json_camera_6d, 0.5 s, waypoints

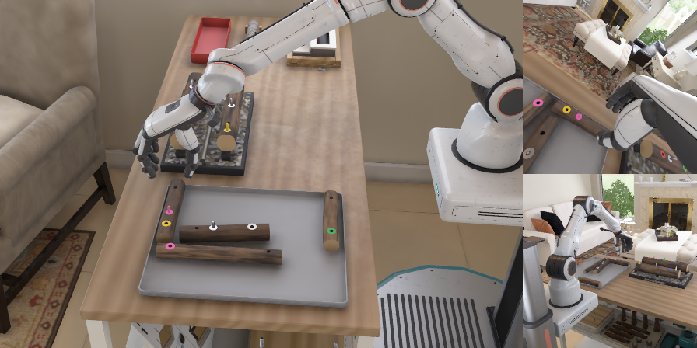R -214 -10 1595, -2 79 61, -100 -5 3, 62, tips 21 25 177, 30 108 178, 6 108 178, -18 108 173, -40 111 156. Base. Camera 1072, 2 -80 -60
{"arm": {"position": [-0.214, -0.010, 1.595], "rotation": [-0.058, 0.605, -0.794, -0.998, -0.051, 0.034], "gripper": 0.062, "thumb": [0.021, 0.025, 0.177], "index": [0.030, 0.108, 0.178], "middle": [0.006, 0.108, 0.178], "ring": [-0.018, 0.108, 0.173], "little": [-0.040, 0.111, 0.156]}, "base": [0.000, 0.000, 0.000]}

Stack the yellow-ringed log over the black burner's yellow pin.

{"arm": {"position": [-0.216, 0.051, 1.596], "rotation": [-0.059, 0.599, -0.799, -0.998, -0.046, 0.040], "gripper": 0.061, "thumb": [0.022, 0.025, 0.177], "index": [0.030, 0.108, 0.178], "middle": [0.006, 0.107, 0.178], "ring": [-0.018, 0.108, 0.173], "little": [-0.040, 0.111, 0.156]}, "base": [0.000, 0.000, 0.000]}
